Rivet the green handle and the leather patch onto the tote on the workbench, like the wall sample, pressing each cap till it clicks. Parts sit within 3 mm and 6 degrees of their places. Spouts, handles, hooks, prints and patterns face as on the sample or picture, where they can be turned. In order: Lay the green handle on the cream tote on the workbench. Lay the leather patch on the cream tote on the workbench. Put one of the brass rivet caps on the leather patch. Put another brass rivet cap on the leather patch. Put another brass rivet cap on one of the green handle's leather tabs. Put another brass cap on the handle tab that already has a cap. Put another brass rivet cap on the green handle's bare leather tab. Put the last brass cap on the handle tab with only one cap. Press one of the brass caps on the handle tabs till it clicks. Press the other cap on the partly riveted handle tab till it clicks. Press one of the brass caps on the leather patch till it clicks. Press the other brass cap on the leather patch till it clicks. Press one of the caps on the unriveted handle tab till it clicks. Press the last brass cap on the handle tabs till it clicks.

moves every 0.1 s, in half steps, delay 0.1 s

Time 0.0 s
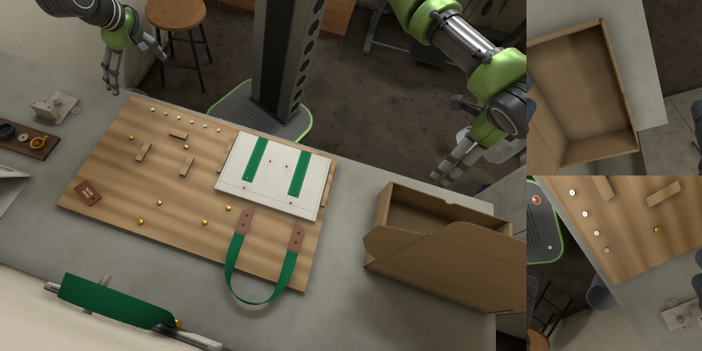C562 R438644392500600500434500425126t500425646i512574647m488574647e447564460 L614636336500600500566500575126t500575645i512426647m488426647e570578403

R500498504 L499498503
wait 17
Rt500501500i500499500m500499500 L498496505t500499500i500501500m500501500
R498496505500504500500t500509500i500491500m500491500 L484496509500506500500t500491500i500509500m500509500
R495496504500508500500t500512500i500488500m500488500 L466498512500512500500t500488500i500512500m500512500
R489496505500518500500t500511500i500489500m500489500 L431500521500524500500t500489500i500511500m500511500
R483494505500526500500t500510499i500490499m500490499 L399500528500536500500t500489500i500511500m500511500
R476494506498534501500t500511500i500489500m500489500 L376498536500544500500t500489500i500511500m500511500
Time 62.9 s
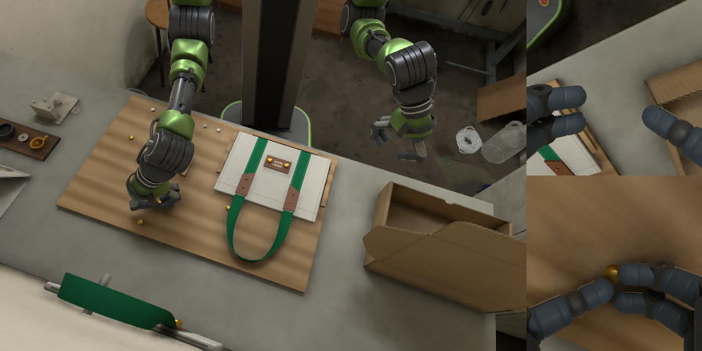C562 R450695327500600500593500537001t500491630i512511631m488506629e469633420 L594664355500600500567500426041t500530630i512472631m488472631e581642448

hold
R499486502
R503468503
R523446508500502500500
R548434515500504500500
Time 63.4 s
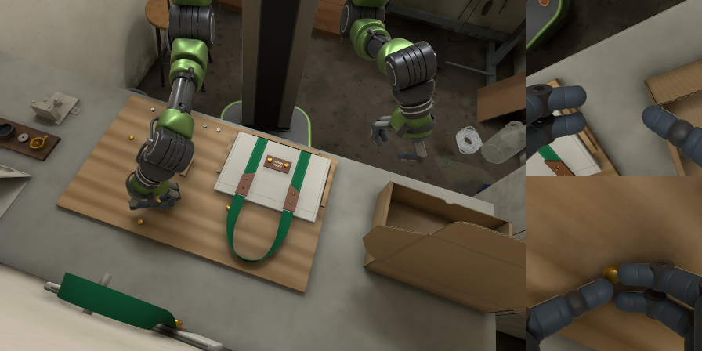C562 R450693327500600500593500537001t500490630i512511631m488507630e469633420 L594664355500600500567500426041t500530630i512472631m488472631e581642448

R584446527500506500500
R612468537500510500500
R631488544501512498500t500503498
R637498545501512498500i500495497m500499499
R637500545501512498500t500504498
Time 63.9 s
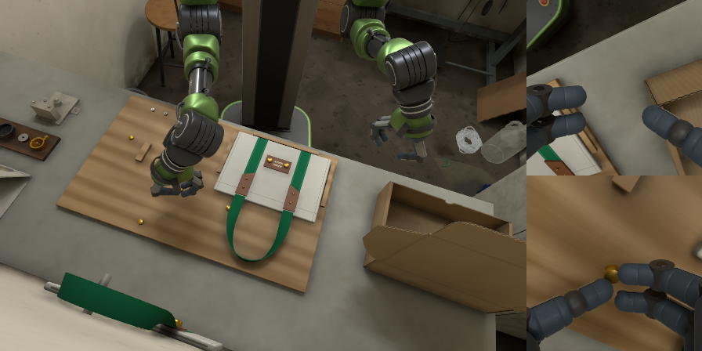C562 R467684332500600500595500532001t500490630i512511631m488507630e475635424 L594664355500600500567500426041t500530630i512472631m488472631e581642448

R637502545500512500500i500494497m500498499
R635500545502512501500t500505497
R628500541502512499500t500504498
R603500534501510498500t500503498
R572500524t500504498
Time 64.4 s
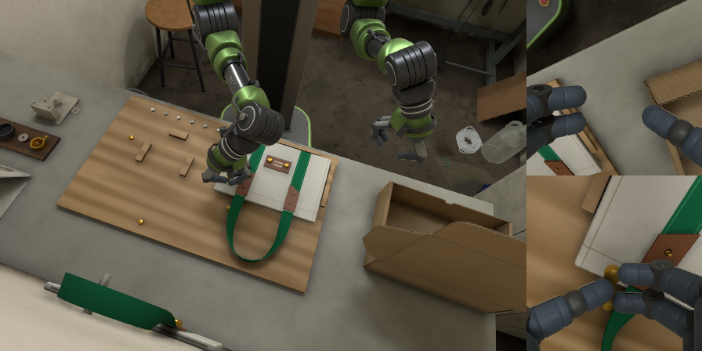C562 R496684341499600500597501524000t500491629i512511631m488505629e483635426 L594664355500600500567500426041t500530630i512472631m488472631e581642448

R540500515501504498500t500502499i500495498m500501501
Rm500502501
hold
Ri500496497
Rt500502499
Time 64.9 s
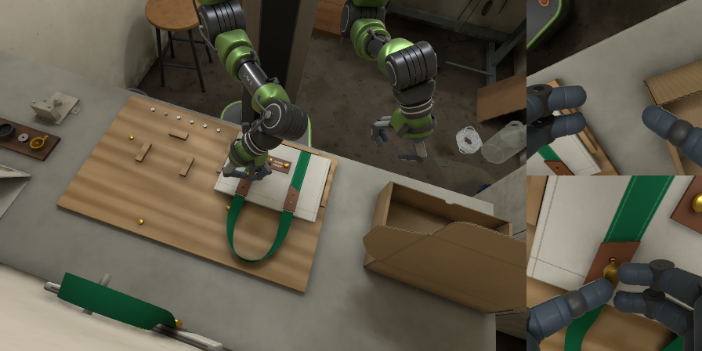C562 R506685344500600500598500521001t500490630i512511631m488506630e486635426 L594664355500600500567500426041t500530630i512472631m488472631e581642448

hold
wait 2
R498498501
hold
hold
R498508499
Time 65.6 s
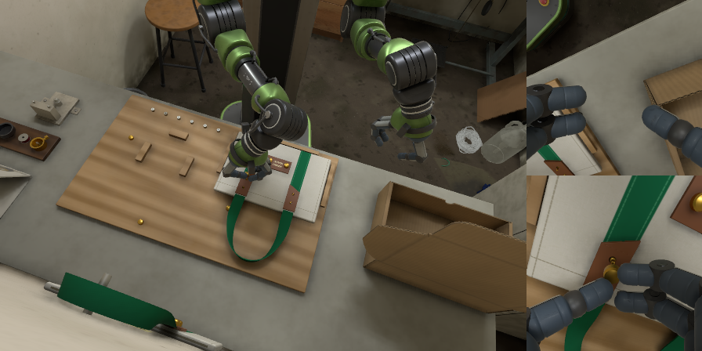C562 R506684344501600500598499521001t500490630i512511631m488507630e486635426 L594664355500600500567500426041t500530630i512472631m488472631e581642448

R498516499
R498520499
R498520501
R498516501
R499514502
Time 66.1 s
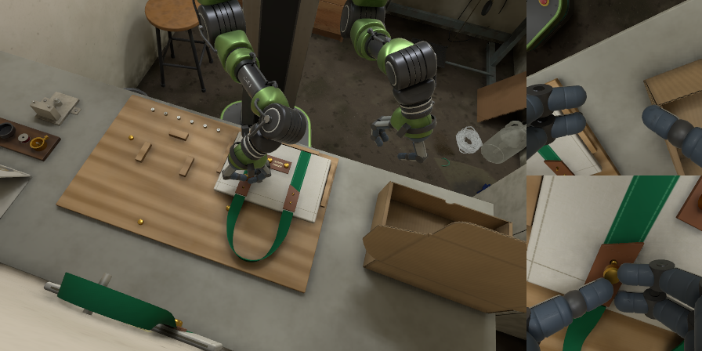C562 R505687343500600500598500521001t500490630i512511631m488507630e486634426 L594664355500600500567500426041t500530630i512472631m488472631e581642448

R499510502
R499508502
hold
R499504502
Rt500503498m500499499
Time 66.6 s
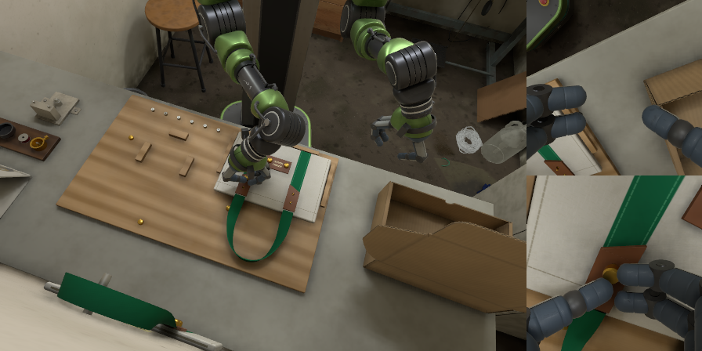C562 R505690343500600500598500521002t500490630i512511630m488507630e486634426 L594664355500600500567500426041t500530630i512472631m488472631e581642448

Rt500504498i500495499
Rt500505497m500498499
hold
R499500504497500505500i500494498
R499496504491500512500i500495498
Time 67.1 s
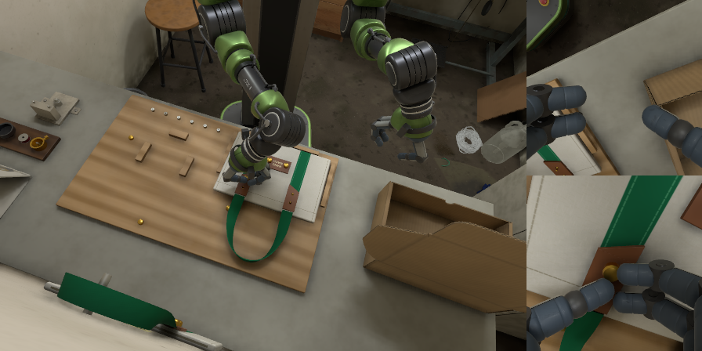C562 R505690343500600500598500521000t500491629i512511631m488505629e486634426 L594664355500600500567500426041t500530630i512472631m488472631e581642448

R501496504485500519500t500502499i500496498m500501501
R501496504479498523500
R501496504477498523500
R501498504477496523500
R501500504482498520500
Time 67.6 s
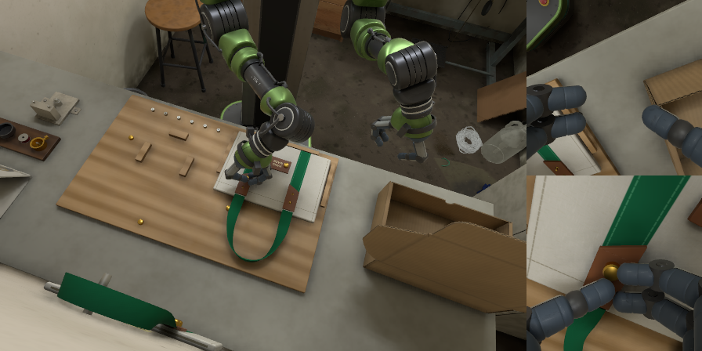C562 R506690343488599489597514521000t500492629i512511631m488506629e487635429 L594664355500600500567500426041t500530630i512472631m488472631e581642448

R499502504488498513500
hold
R498504501497500503500
hold
hold
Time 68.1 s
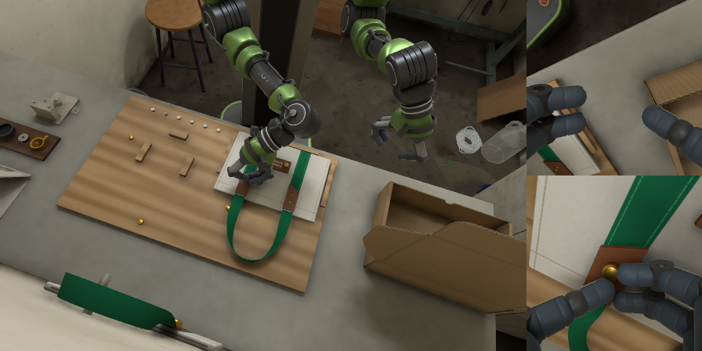C562 R506690343479596481595525520000t500491629i512511630m488506629e488636431 L594664355500600500567500426041t500530630i512472631m488472631e581642448

Rt500503498i500496499m500499500
Rt500504497m500499499
Rt500505497i500495498
Rm500499499
Rt500504498i500496499
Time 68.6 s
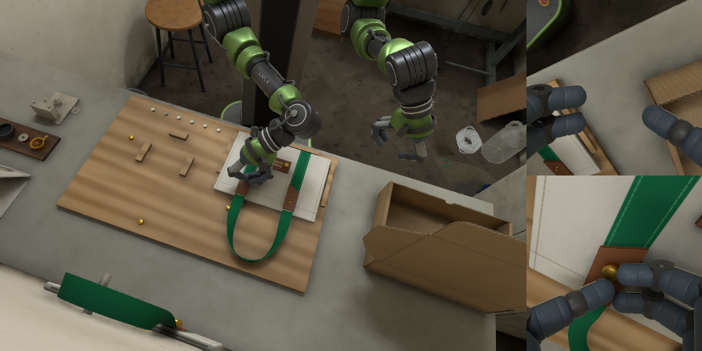C562 R506690343479596481595525520000t500491629i512511630m488505629e488636431 L594664355500600500567500426041t500530630i512472631m488472631e581642448

R497500503t500501499i500498499
R497496503t500499500i500501500m500501500
R497486503t500497500i500502500m500503501
R494474500t500496500i500504500m500505500
R470466488501500496500t500494500i500506500m500508501
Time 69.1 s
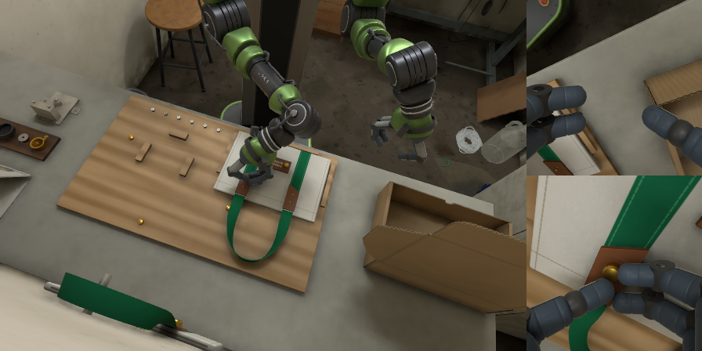C562 R506689344479596481595525520001t500491629i512511630m488506629e488636431 L594664355500600500567500426041t500530630i512472631m488472631e581642448

R441466474504500493500t500491500i500508500m500511501
R409478461506500491500i500504500
R393488452509502490500m500506501
R383494450509502490500
R382496447509502490500
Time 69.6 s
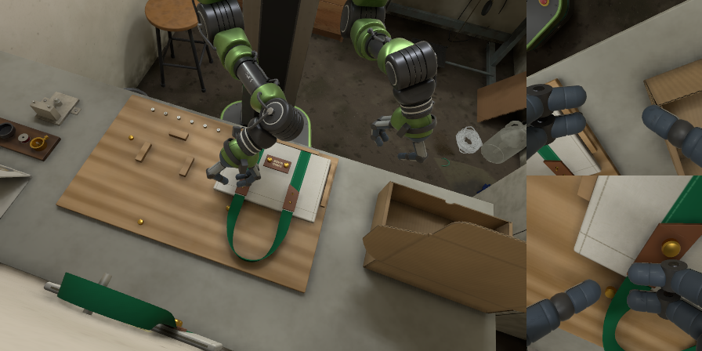C562 R493684338483597484596520520020t500481629i512518630m488517630e484636429 L594664355500600500567500426041t500530630i512472631m488472631e581642448

R379496449509500490500
R379498449509500490500
R379498449509500490500
R382498447509502490500
R382498447509502490500
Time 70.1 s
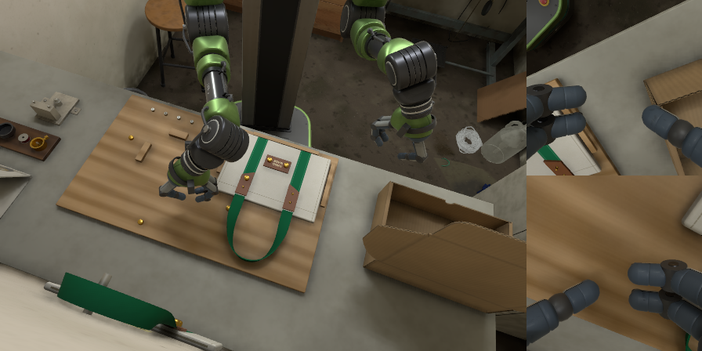C562 R468684327491599492597511521021t500480629i512518630m488518630e477633420 L594664355500600500567500426041t500530630i512472631m488472631e581642448

R381500449509500490500
R386504453507500489500
R396510457506500491500
R423516469
R453520481503500497500
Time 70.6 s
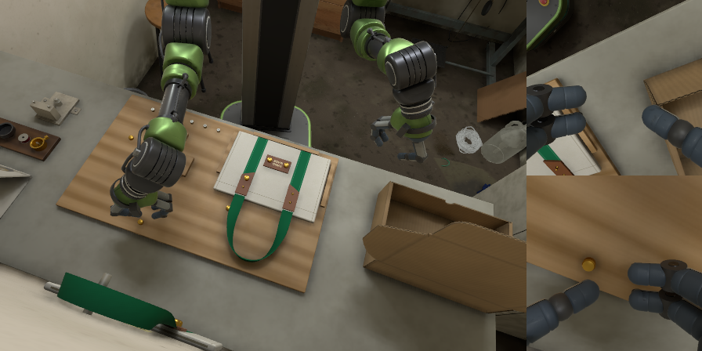C562 R444685316499600499598502521021t500480629i512518630m488518630e467626407 L594664355500600500567500426041t500530630i512472631m488472631e581642448

R479516492
hold
hold
hold
hold
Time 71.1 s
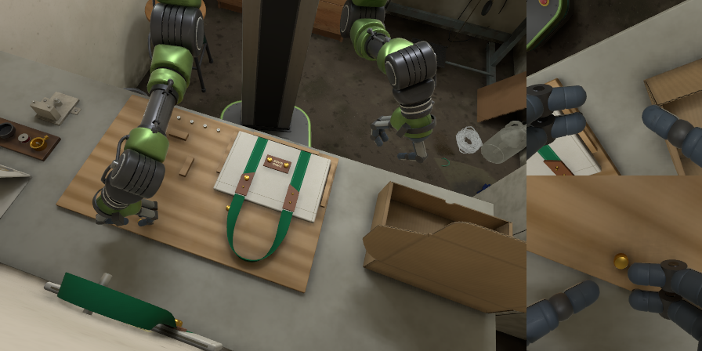C562 R438688313500600500598500521021t500480629i512518630m488518630e464623402 L594664355500600500567500426041t500530630i512472631m488472631e581642448

R507512504
R514526504
R514536504
R508536502
R501526502
hold
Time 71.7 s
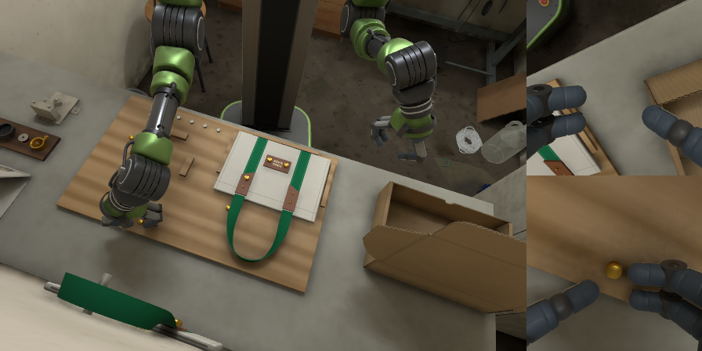C562 R440693313500600500598500521021t500480629i512518630m488518630e465622402 L594664355500600500567500426041t500530630i512472631m488472631e581642448

hold
hold
R501498502
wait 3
R501498502
hold
hold
Rt500505500i500496500m500495500
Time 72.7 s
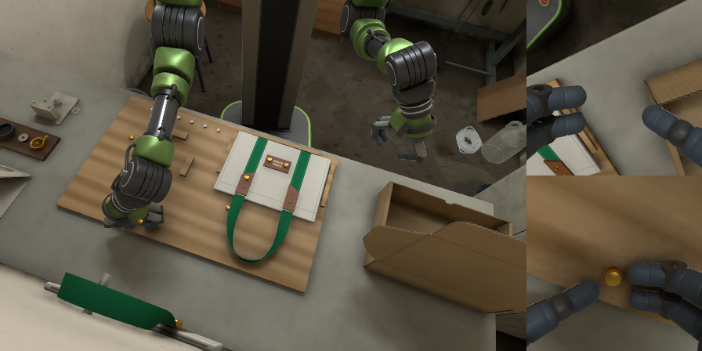C562 R440695313500600500598500521021t500480629i512518630m488518630e465622402 L594664355500600500567500426041t500530630i512472631m488472631e581642448

hold
Ri500496500
Rt500505500i500496500m500495500
Rt500504500i500496500m500495500
Rt500504500i500496500m500495500
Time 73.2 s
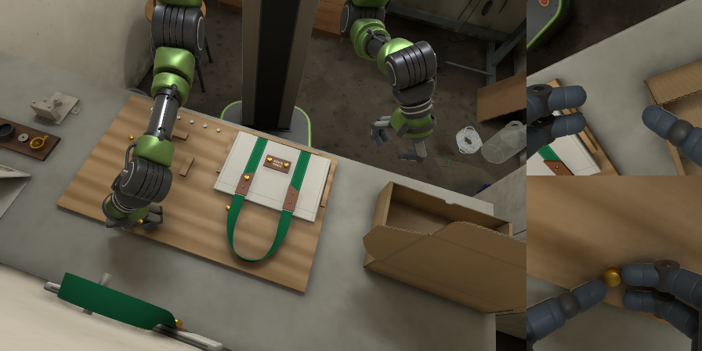C562 R440695313500600500598500521009t500486629i512513630m488512630e465622402 L594664355500600500567500426041t500530630i512472631m488472631e581642448

Rt500505500i500496500m500495500
Rt500500501i500500501m500495500
Rm500500499
Rt500502498i500498498m500500499
Rt500504497i500497498m500500499
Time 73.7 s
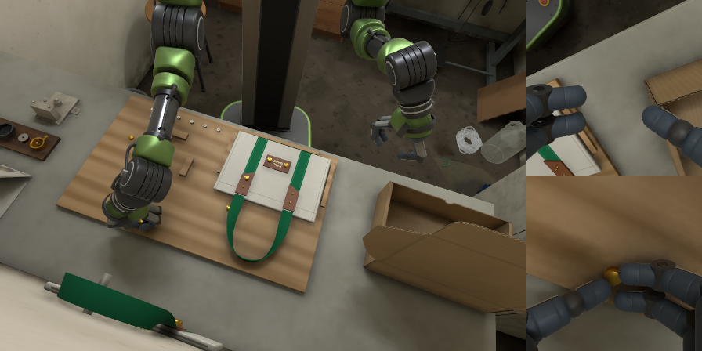C562 R440695313500600500598500521004t500489630i512512631m488507630e465622402 L594664355500600500567500426041t500530630i512472631m488472631e581642448

hold
Ri500496499m500498500
Rt500502499i500496498
hold
hold
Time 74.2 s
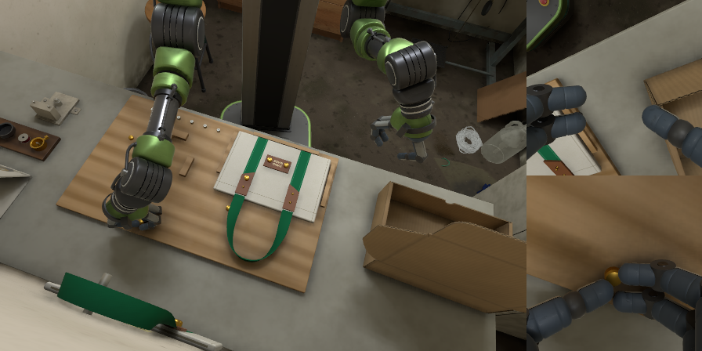C562 R440695313500600500598500521001t500491628i512512631m488506630e465622402 L594664355500600500567500426041t500530630i512472631m488472631e581642448

R501484502t500501500
R503468503m500501500
R520446510
R545434518498502499500t500501500
R578446532500504500500
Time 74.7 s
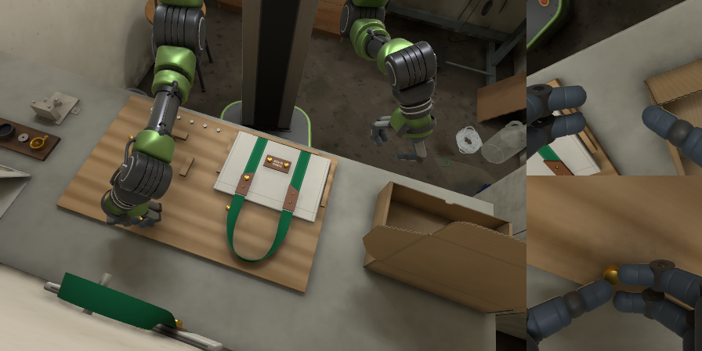C562 R442690314500600500598500521001t500490629i512511630m488506630e466623403 L594664355500600500567500426041t500530630i512472631m488472631e581642448

R606468543500504500500t500502500
R623488550500504500500t500503499m500499500
R629496551500506500500i500496498m500499499
R631500552t500504498m500498499
R631500552502506499500i500495497
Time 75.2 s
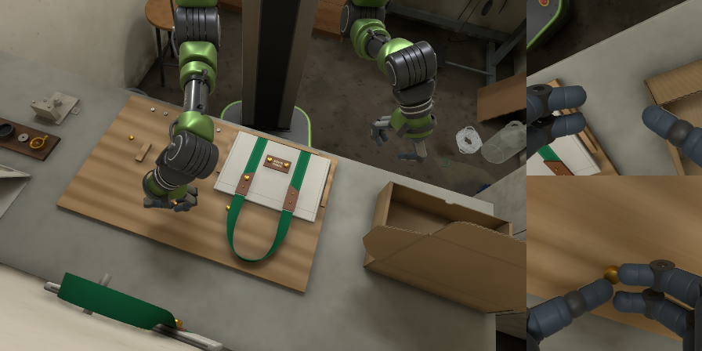C562 R465684323500600499598501517001t500490629i512511631m488505629e474629412 L594664355500600500567500426041t500530630i512472631m488472631e581642448

R629500551t500504497
R629500553502506499500i500494497m500499500
R625500550500506500500
R617500548t500503499
R595502540500504500500
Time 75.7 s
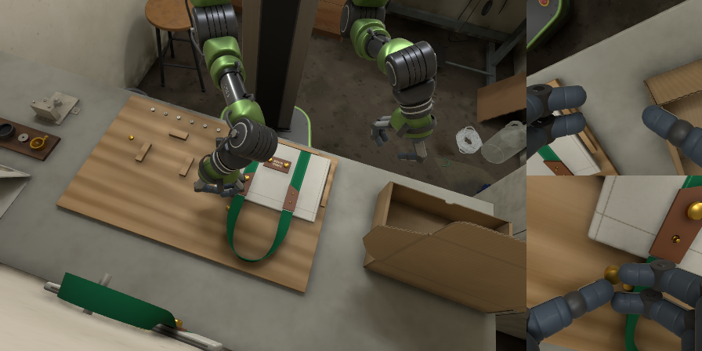C562 R492684333499600500599501513000t500491629i512512631m488504629e483632418 L594664355500600500567500426041t500530630i512472631m488472631e581642448

R567500528t500502499i500494497
R537500516t500501500i500496498m500502501
hold
R503500503501500498500
Rt500502499
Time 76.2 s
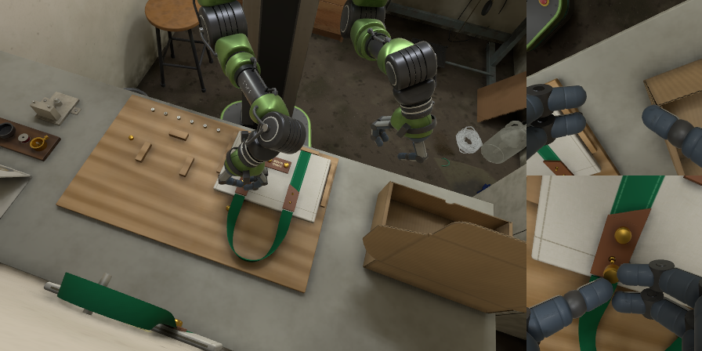C562 R503685338499600500599501512001t500490630i512511631m488505630e487632420 L594664355500600500567500426041t500530630i512472631m488472631e581642448

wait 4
R498498501
hold
hold
R497502503497500505500
R499504504491500510500
R499510504486500515500
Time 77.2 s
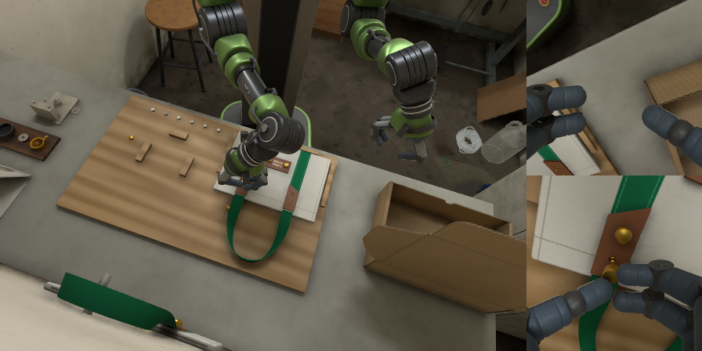C562 R503685338499600500599501512001t500490630i512511630m488506630e487632420 L594664355500600500567500426041t500530630i512472631m488472631e581642448

R501512504483498518500
R499514504
R499516504492500508500
R498516501
R499514502
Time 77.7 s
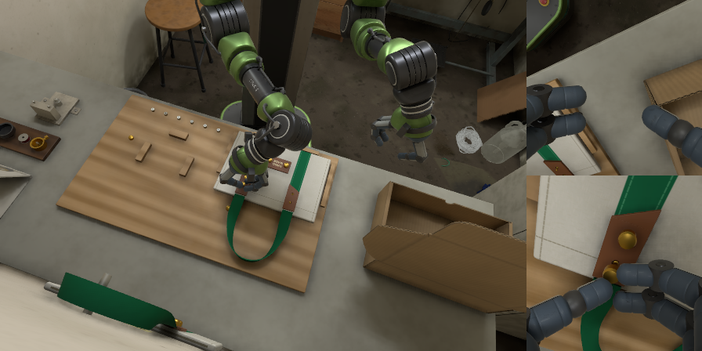C562 R503688338490599491599511512001t500490630i512511630m488506630e488633423 L594664355500600500567500426041t500530630i512472631m488472631e581642448

R499510502
R499508502
Rt500503498i500497500
hold
hold
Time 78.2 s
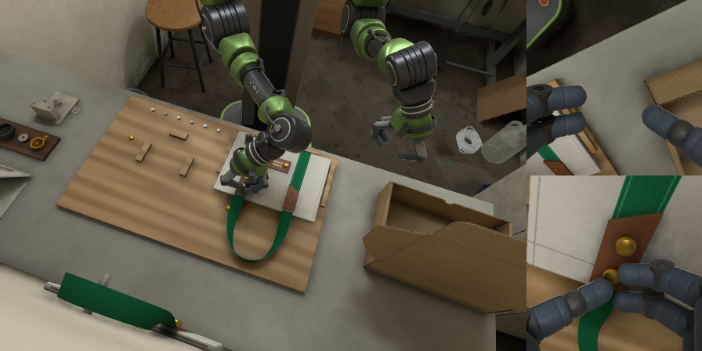C562 R503690338489599490599512512001t500490630i512511631m488506630e488633423 L594664355500600500567500426041t500530630i512472631m488472631e581642448

Ri500496498
hold
hold
Rt500501500i500498499
Rt500501500i500500501
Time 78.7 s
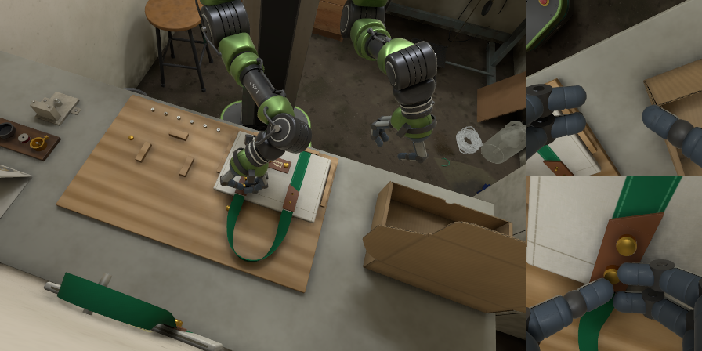C562 R503690338489599490599512512001t500491629i512511631m488506630e488633423 L594664355500600500567500426041t500530630i512472631m488472631e581642448

Rt500498500i500502500m500502500
Rt500497500i500503500m500503500
Rt500495500i500505500m500505500
Rt500492500i500508500m500510500
Rt500492500i500505500m500510501
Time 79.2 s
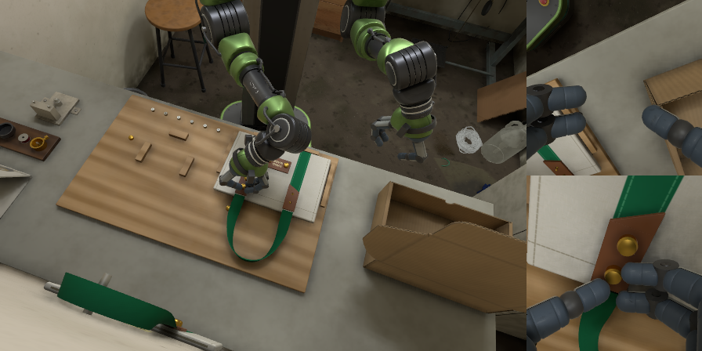C562 R503690338489599490599512512008t500487629i512515632m488509630e488633423 L594664355500600500567500426041t500530630i512472631m488472631e581642448

Ri500503499
hold
hold
R499492502m500501500
R499478502
R483468510501498498500
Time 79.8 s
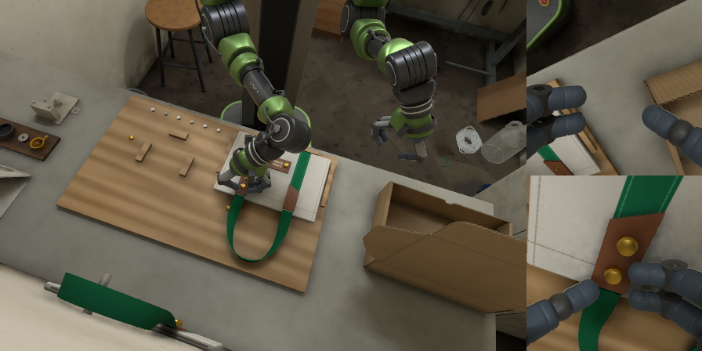C562 R503690338489599490599512512021t500480629i512519631m488518631e488633423 L594664355500600500567500426041t500530630i512472631m488472631e581642448

R452464524502492499500
R419472540503488497500
R395482550503484497500
R383492558503482497500
R379496558505482497500
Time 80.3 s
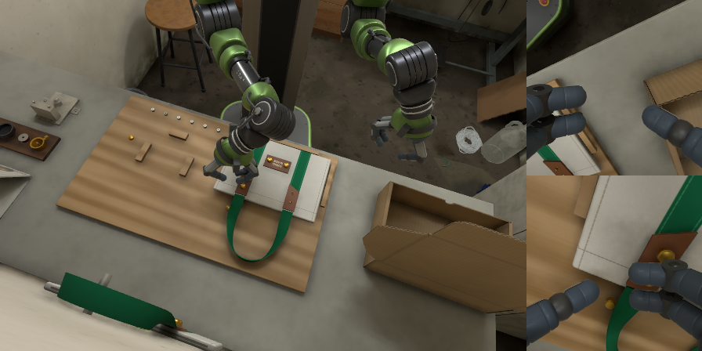C562 R492684343492599491598510517021t500480629i512519631m488518631e482637431 L594664355500600500567501426041t500530630i512472631m488472631e581642448

R378498560505482497500
R379498558505482497500
R379500558505482497500
R379500558505480497500
R378500560505480497500
